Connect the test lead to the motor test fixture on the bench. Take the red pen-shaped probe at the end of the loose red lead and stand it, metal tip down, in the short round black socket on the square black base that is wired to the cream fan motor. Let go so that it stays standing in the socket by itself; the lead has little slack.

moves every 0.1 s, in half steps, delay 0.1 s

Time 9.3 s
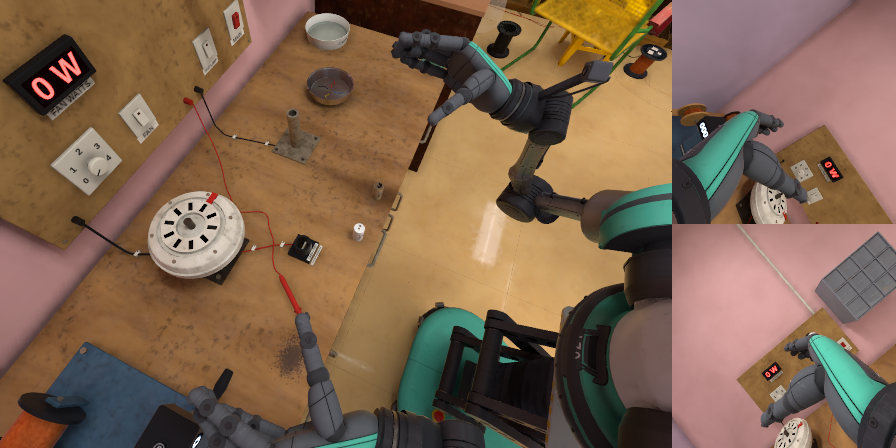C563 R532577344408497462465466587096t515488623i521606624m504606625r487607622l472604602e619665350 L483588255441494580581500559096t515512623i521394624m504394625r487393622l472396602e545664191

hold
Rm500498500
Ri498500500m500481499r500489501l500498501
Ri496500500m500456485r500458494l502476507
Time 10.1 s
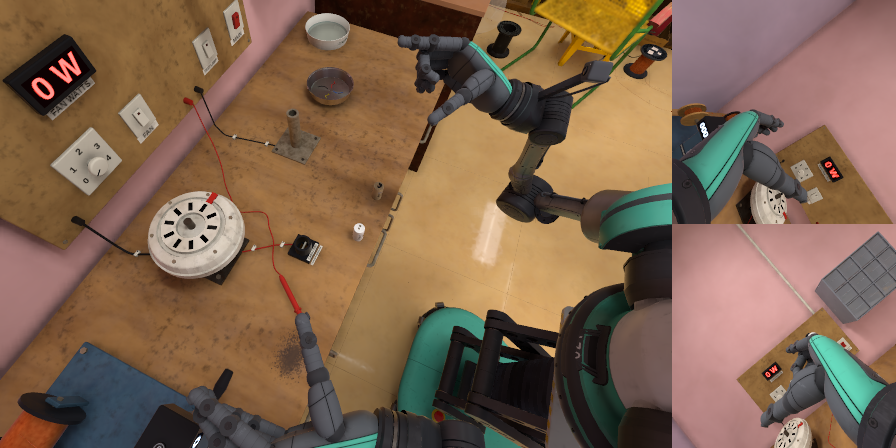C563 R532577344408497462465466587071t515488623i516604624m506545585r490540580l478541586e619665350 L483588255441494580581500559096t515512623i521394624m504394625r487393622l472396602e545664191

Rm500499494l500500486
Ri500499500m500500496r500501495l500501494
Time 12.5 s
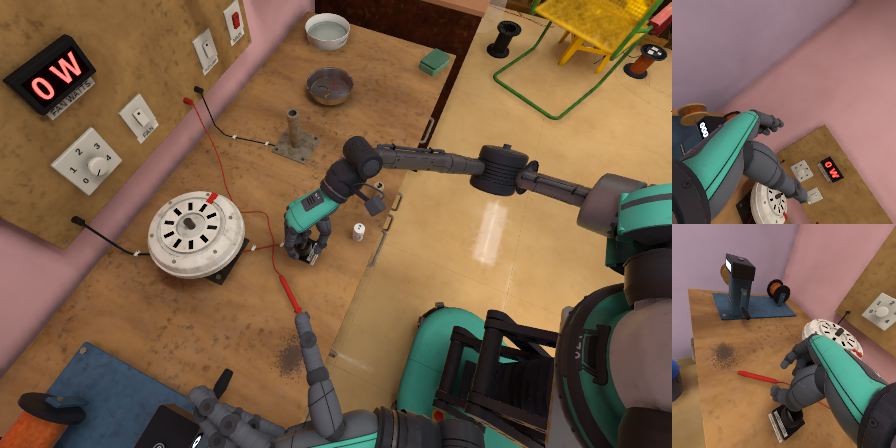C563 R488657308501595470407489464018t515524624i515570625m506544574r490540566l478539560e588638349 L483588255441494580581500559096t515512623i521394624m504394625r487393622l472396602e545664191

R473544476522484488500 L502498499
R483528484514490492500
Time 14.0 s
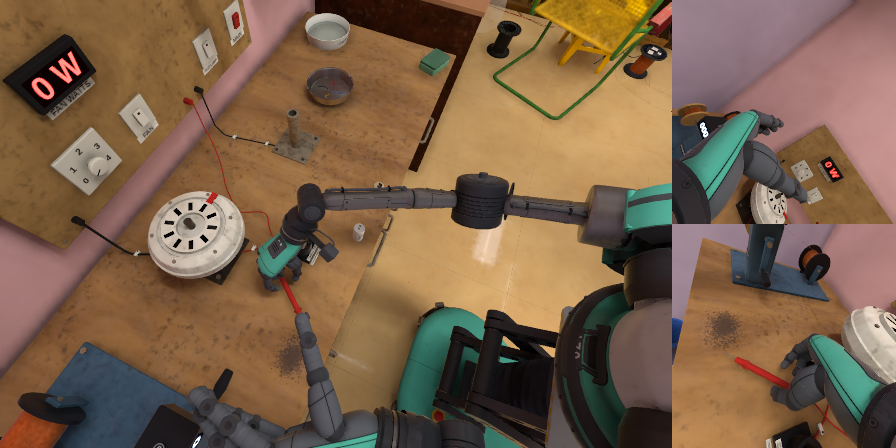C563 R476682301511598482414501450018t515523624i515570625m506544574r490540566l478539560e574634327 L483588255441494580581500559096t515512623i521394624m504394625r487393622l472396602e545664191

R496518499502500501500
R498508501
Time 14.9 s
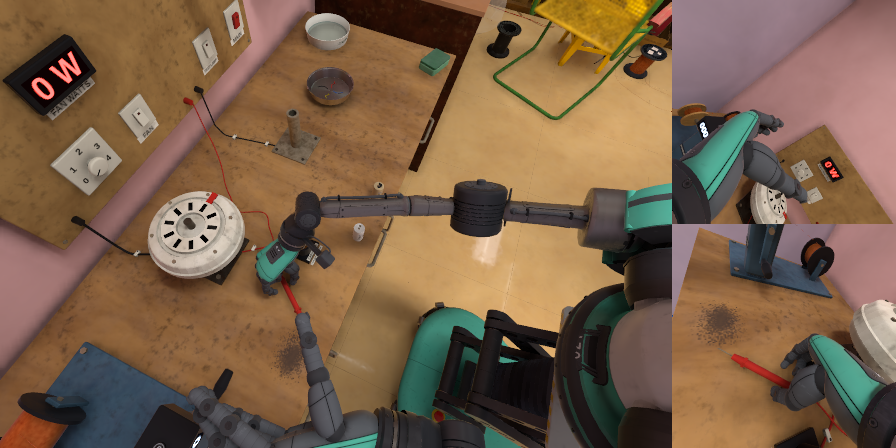C563 R475685301511598483413501450018t515523624i515570625m506544574r490540566l478539560e573634326 L483588255441494580581500559096t515512623i521394624m504394625r487393622l472396602e545664191

R500510500
R500510500
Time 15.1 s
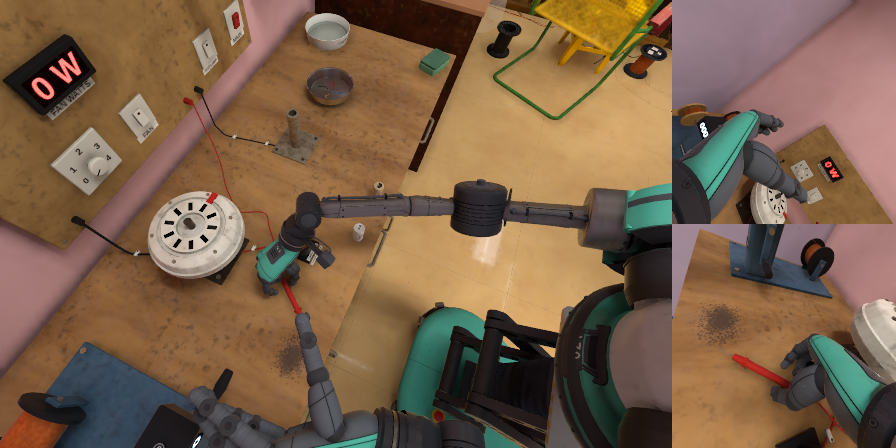C563 R475686301510598482414500450018t515523624i515570625m506544574r490540566l478539560e573635326 L483588255441494580581500559096t515512623i521394624m504394625r487393622l472396602e545664191

R500500500
hold
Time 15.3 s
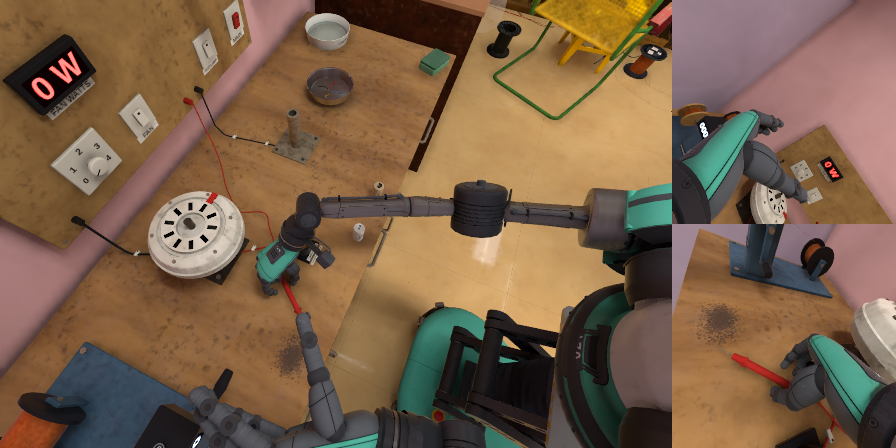C563 R475686301510598482413500450018t515523624i515570625m506544574r490540566l478539560e573635325 L483587255441494580581500559096t515512623i521394624m504394625r487393622l472396602e545664191

hold
hold
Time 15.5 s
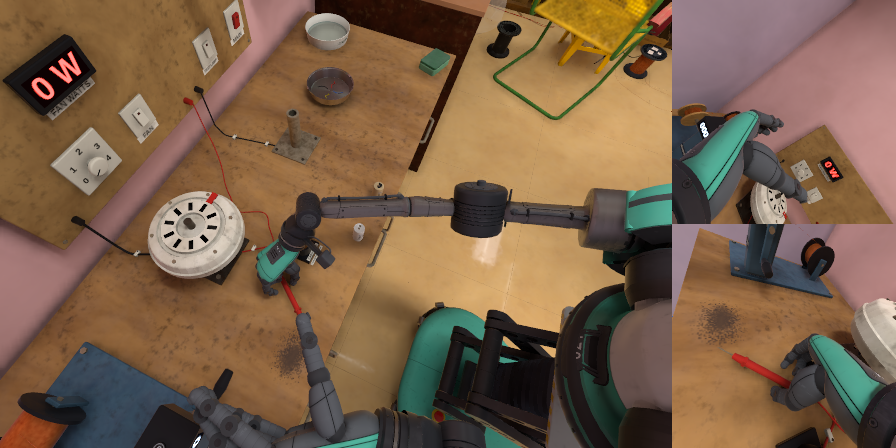C563 R475686301510598482414500450018t515523624i515570625m506544574r490540566l478539560e573635325 L483588255441494580581500559096t515512623i521394624m504394625r487393622l472396602e545664191

R502500499
hold
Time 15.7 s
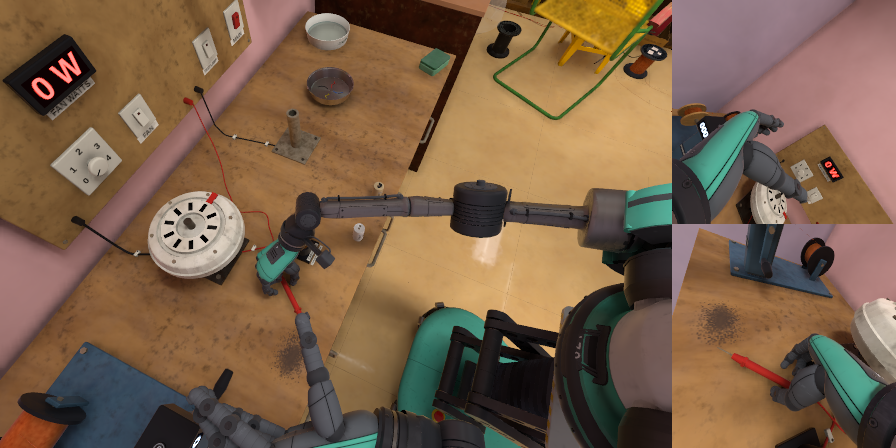C563 R475686301510598482414500450018t515523624i515570625m506544574r490540566l478539560e573635325 L483588255441494580581500559096t515512623i521394624m504394625r487393622l472396602e545664191

Rt500504500i500498500
Rt500506500i500496500
Ri500496500
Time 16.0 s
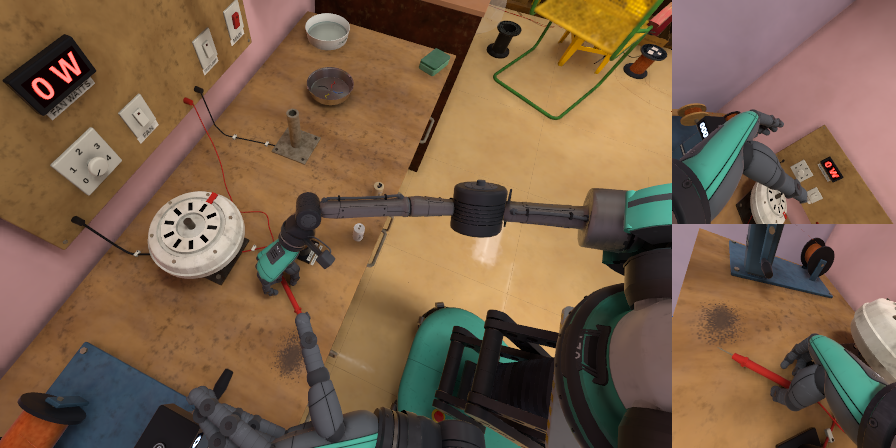C563 R475686301510598482413500450018t515524624i515570625m506544574r490540566l478539560e573635326 L483588255441494580581500559096t515512623i521394624m504394625r487393622l472396602e545664191

Rt500505500i500496500
Rt500505500i500496500
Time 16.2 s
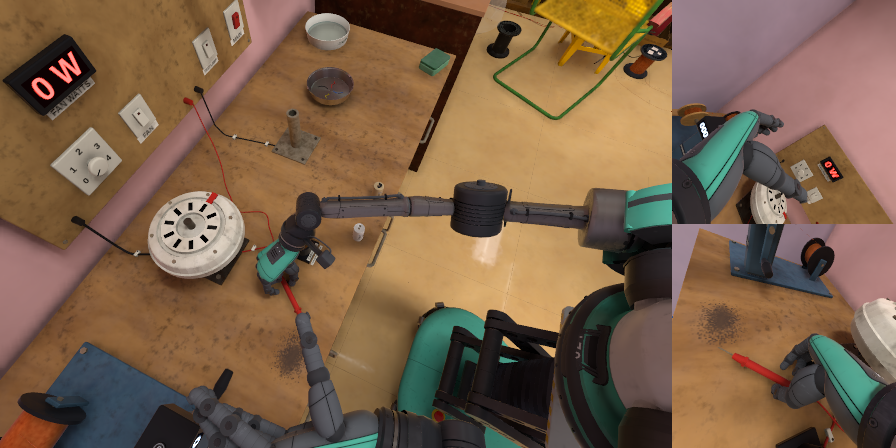C563 R475686301510598482413500450012t515528625i515567625m506544574r490540566l478539560e573635326 L483587255441494580581500559096t515512623i521394624m504394625r487393622l472396602e545664191

Ri500496500
Rt500505500i500495500
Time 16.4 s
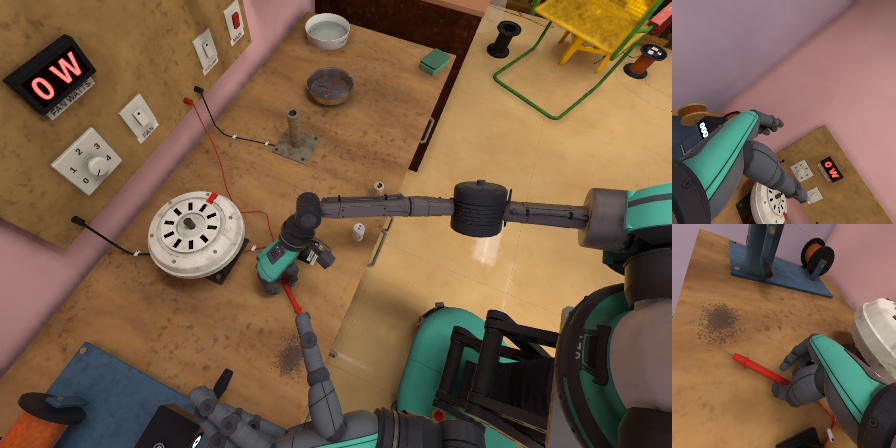C563 R475686301510598482413500450008t515530625i516564625m506544574r490540566l478539560e573635326 L483588255441494580581500559096t515512623i521394624m504394625r487393622l472396602e545664191

Rt499505500i500495500
Rt499506500i500495500
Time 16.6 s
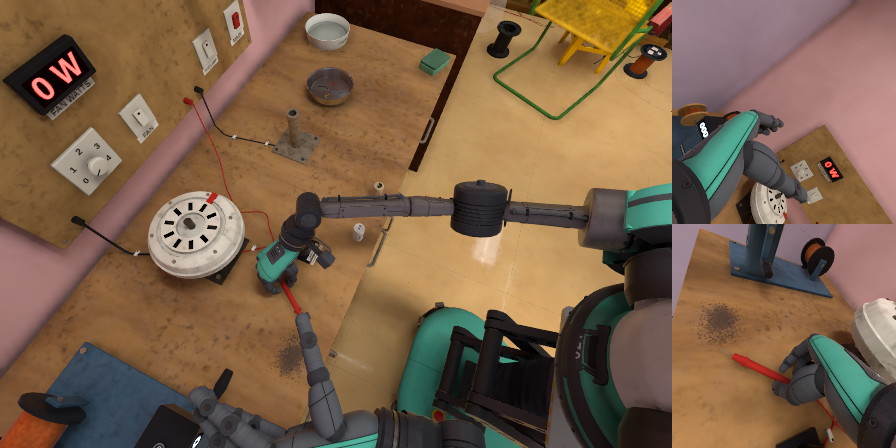C563 R475686301510598482413500450006t515532625i516562625m506544574r490540566l478539560e573635326 L483588255441494580581500559096t515512623i521394624m504394625r487393622l472396602e545664191

Rt500506499i501495500
Rt500504499i500498499
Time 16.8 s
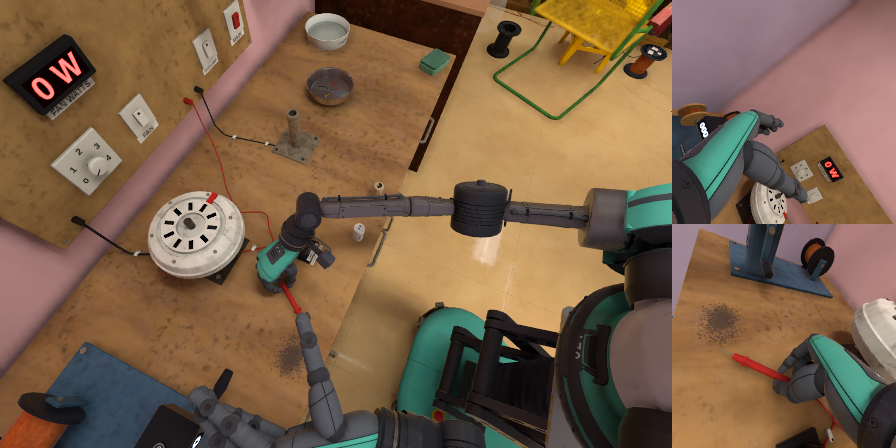C563 R475686301510598482413500450002t515534625i516559626m506544574r490540566l478539560e573635326 L483587255441494580581500559096t515512623i521394624m504394625r487393622l472396602e545664191

Rt501507497i501493497m500500498r500500498l501500499
Rt501511496i502489496m500500497r500500497l501500497
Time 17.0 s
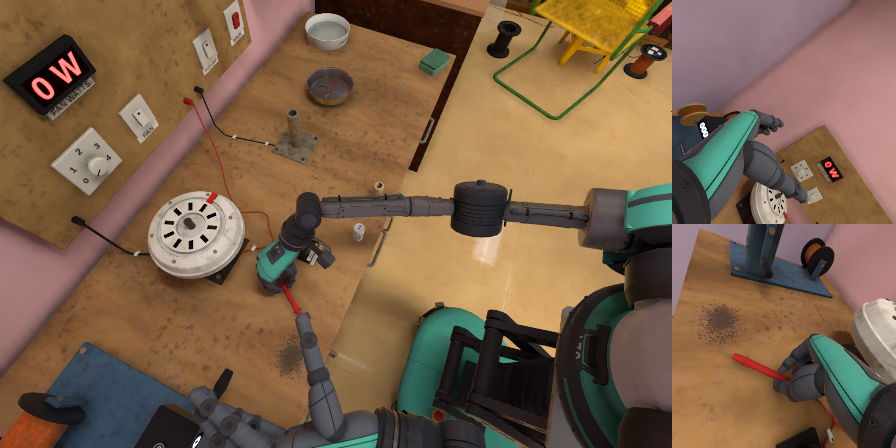C563 R475686301510598482413500450001t515535625i516559626m506544574r490540566l478539560e573635326 L483588255441494580581500559096t515512623i521394624m504394625r487393622l472396602e545664191

Rt501512496i502489496m500500497
Rm500500497r500500497l501500497
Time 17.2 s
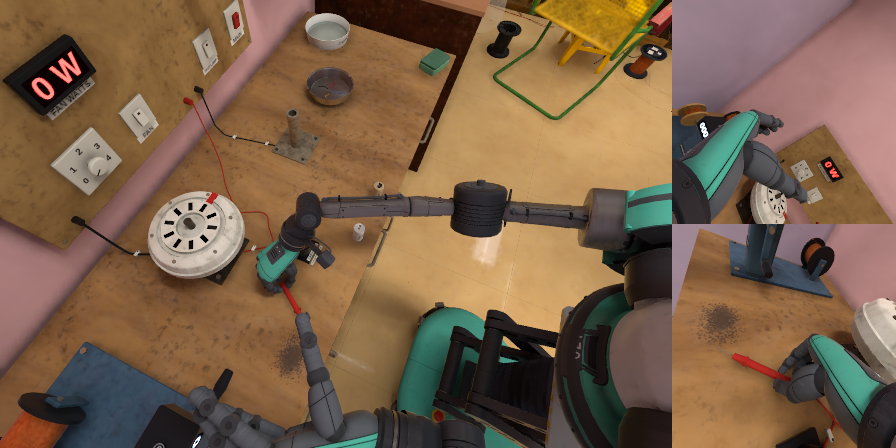C563 R475686301510598482413500450001t515535624i516558625m506544573r490540565l479539558e573635326 L483588255441494580581500559096t515512623i521394624m504394625r487393622l472396602e545664191

Rt500510497i501491497m500500497r500500497
Rt500506498i500495498m500500497r500500497l500500498
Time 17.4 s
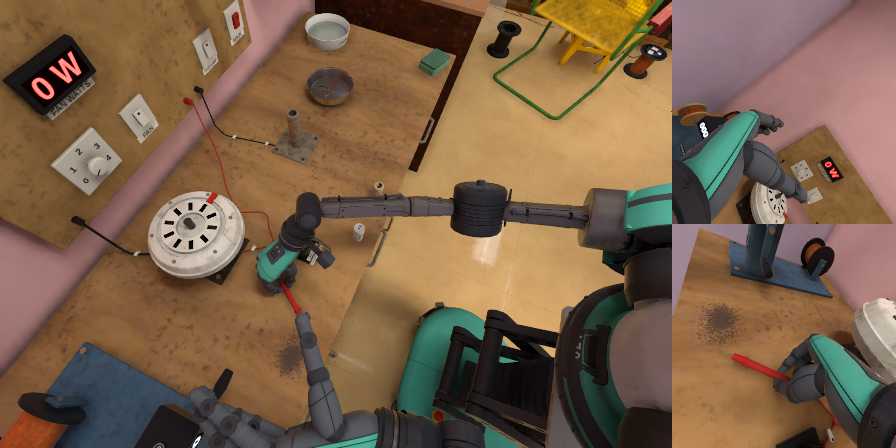C563 R475686301510598482413500450000t515535624i516558625m506544571r490540563l479539557e573635326 L483588255441494580581500559096t515512623i521394624m504394625r487393622l472396602e545664191

Rt500505499i500496499m500500497r500500497l500500498
Rm500500497r499501498l500501498
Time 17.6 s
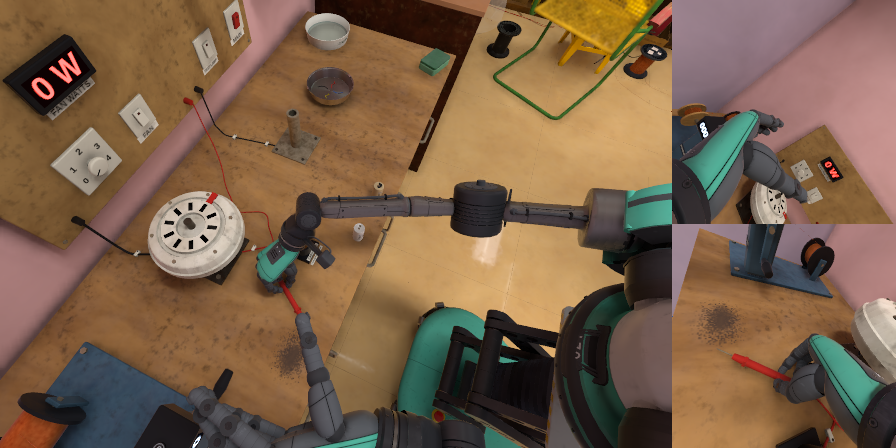C563 R475686301510598482413500450001t515535624i516559625m507544569r491540561l479539555e573635326 L483588255441494580581500559096t515512623i521394624m504394625r487393622l472396602e545664191

Ri501495499l500501499
R500498500r499502500l500501500
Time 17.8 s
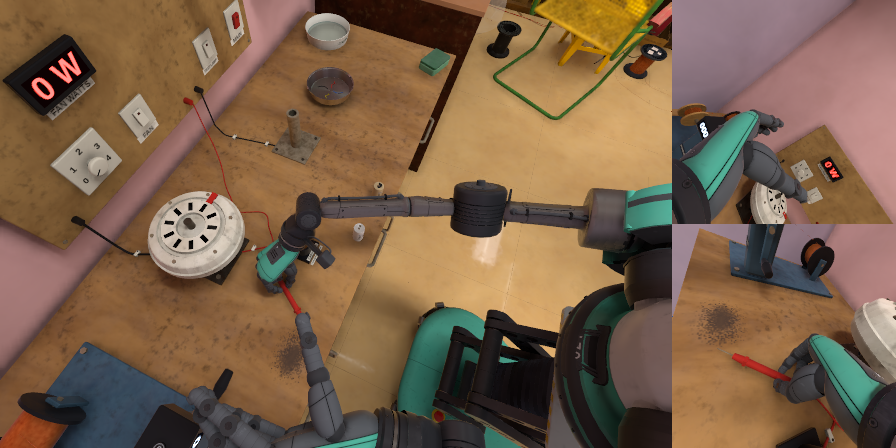C563 R475686301510598482413500450001t515535625i516559625m507544567r490540559l479539554e573635326 L483588255441494580581500559096t515512623i521394624m504394625r487393622l472396602e545664191

R500494500
R500482500503498503500
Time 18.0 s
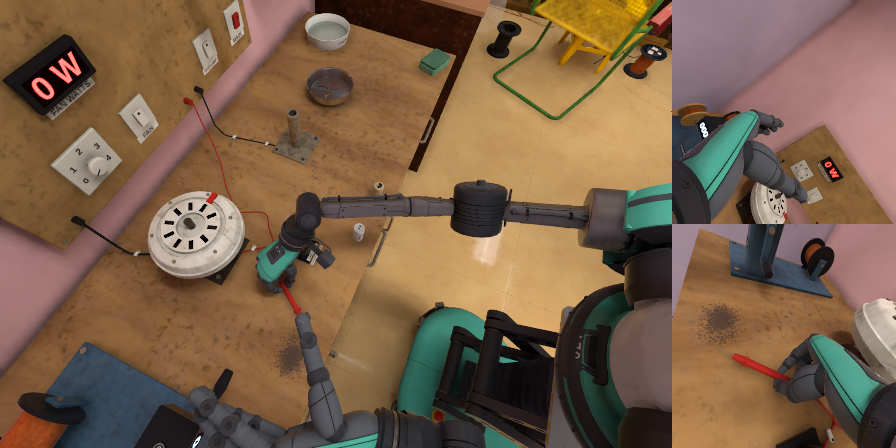C563 R475686301510598482413500450001t515535625i516559626m507544566r490541559l479540554e573635326 L483588255441494580581500559096t515512623i521394624m504394625r487393622l472396602e545664191

R501466502507496509500
R499448504512494513500
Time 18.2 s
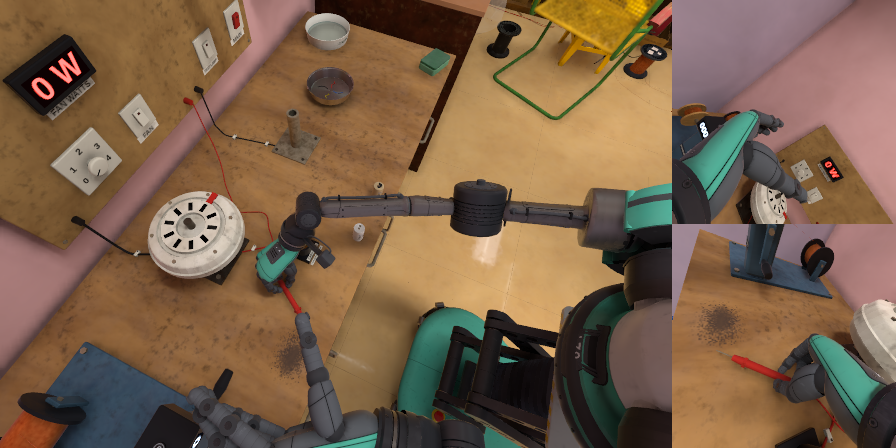C563 R475685301510598483414500449001t515535625i516559626m507544566r490541560l479540554e573635326 L483588255441494580581500559096t515512623i521394624m504394625r487393622l472396602e545664191

R500430506518492520500
R499416511525490528500
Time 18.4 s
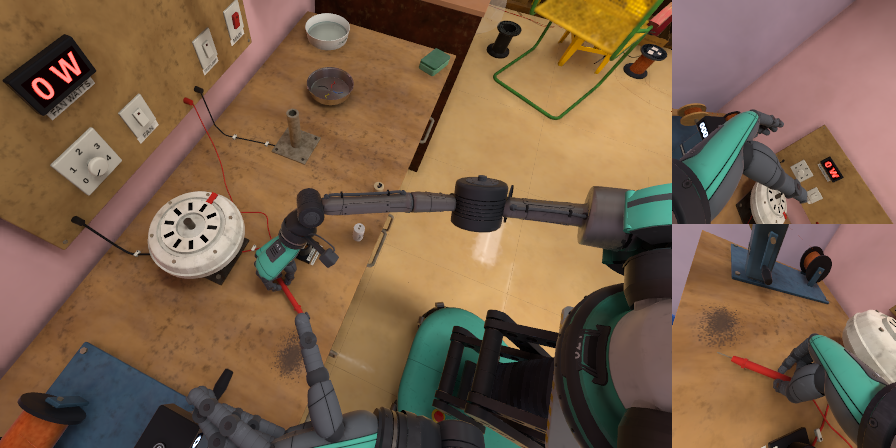C563 R475680301506599487415498448001t515535625i516559626m507544566r490542560l479540554e575635329 L483588255441494580581500559096t515512623i521394624m504394625r487393622l472396602e545664191

R502410514531488535500
R503412518534486538500t501506498
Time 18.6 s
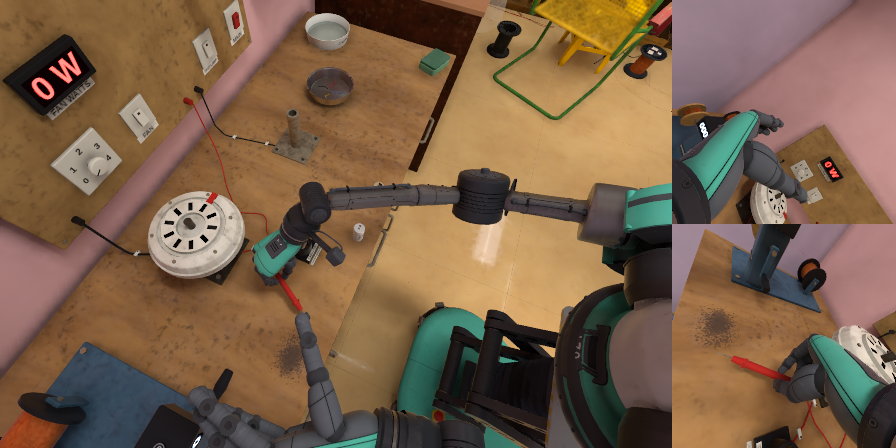C563 R474672303497600495417494445001t515535625i516559626m507544566r490542560l479540554e576635334 L483588255441494581581500559096t515512623i521394624m504394625r487393622l472396602e545664191

R506420521534484538500t501507498i500494498
R509430526535484538500t501505498i500495498r500500499e528488550
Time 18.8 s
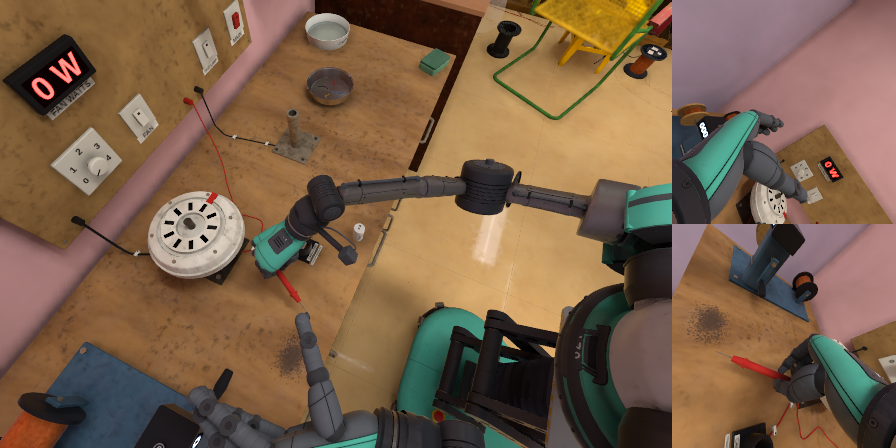C563 R474663305483598506421490440001t515535625i516559626m507544566r490542560l479540554e579634339 L483588255441494581581500559096t515512623i521394624m504394625r487393622l472396602e545664191

R512440530536484540500t501506498i501494498
R513450532536484540500t501505499i501495499
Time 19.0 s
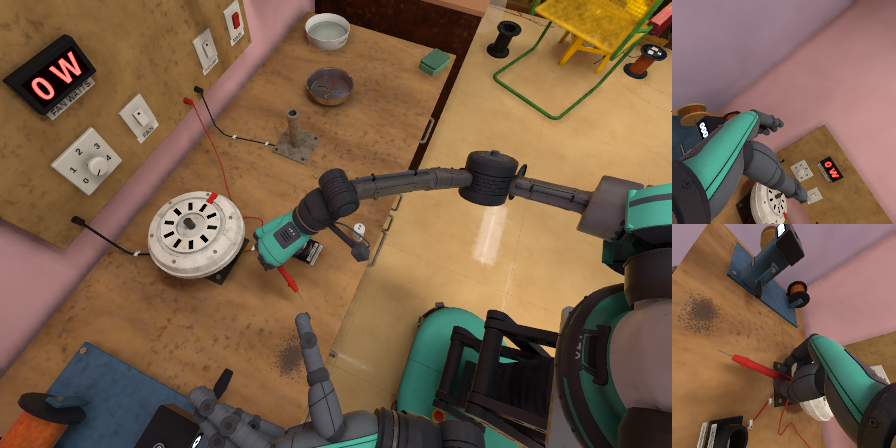C563 R474655308469594517426488434001t515535624i516559625m507544566r490542559l479540554e582633344 L483588255441494581581500559096t515512623i521394624m504394625r487393622l472396602e545664191

R517462533535484538500t501506498
R520470534535484538500t501505499
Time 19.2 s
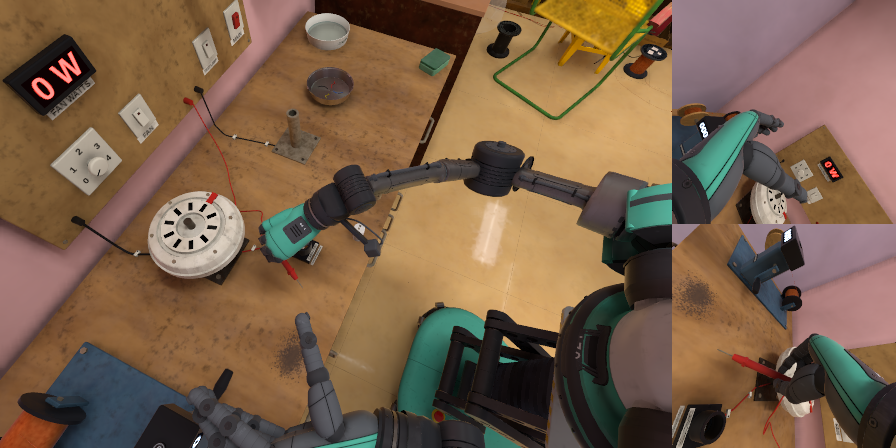C563 R475650311455585526432486428001t515535624i516559625m507544566r490541559l479540554e586633349 L483588255441494581581500559096t515512623i521394624m504394625r487393622l472396602e545664191

R524480533534484540500t501506498i501494498
R526488532534484540500
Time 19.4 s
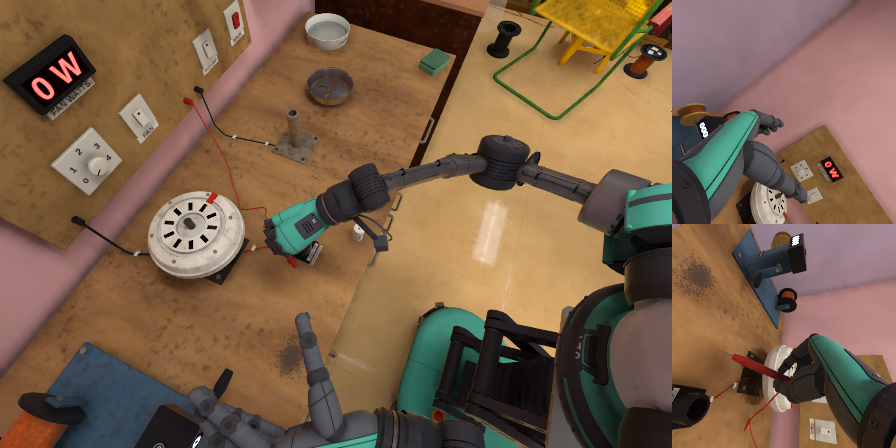C563 R477645316439571535439487422001t516535624i516559626m507544566r490541559l479540554e593635356 L483588255441494581581500559096t515512623i521394624m504394625r487393622l472396602e545664191

R527498530536486540500
R528506527536486540500t500505499
